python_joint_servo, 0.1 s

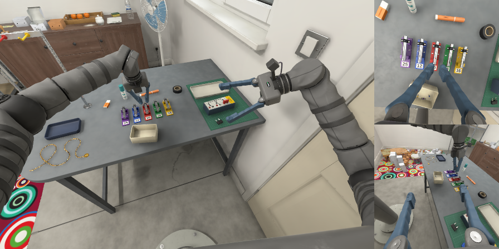R joints 31 48 -13 107 -100 94 -93, 507 -188 258, 14 88 -45, 96 -1 28, 124. L joints 81 23 -83 67 -137 93 29, 719 149 120, 28 -1 -96, 20 -98 7, 14. Camera 98 -8 624, 65 -7 -75, -10 -100 0
right.servo_j([0.537, 0.840, -0.233, 1.872, -1.747, 1.635, -1.623])
right.gripper.move(0.124)
left.servo_j([1.414, 0.405, -1.449, 1.167, -2.398, 1.619, 0.503])
left.gripper.move(0.014)

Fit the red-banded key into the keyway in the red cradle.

right.servo_j([0.539, 0.840, -0.235, 1.872, -1.749, 1.635, -1.622])
left.servo_j([1.426, 0.487, -1.436, 1.357, -2.429, 1.630, 0.598])
